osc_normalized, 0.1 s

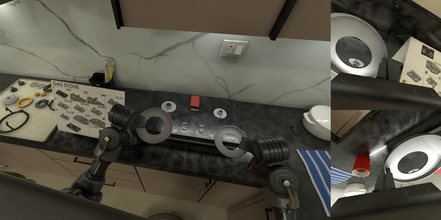R 502 -254 174, 49 -10 -86, 22 98 1, 3. L 494 254 174, 43 7 -90, -23 97 -4, 3. Base. Camera 127 19 770, 63 16 -76, 25 -97 0

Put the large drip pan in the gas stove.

[0.161, 0.038, -0.026, 0.017, 0.039, -0.109, 1.00, 0.144, -0.040, -0.028, -0.030, 0.072, 0.117, 1.00, 0.000, 0.000, 0.000]
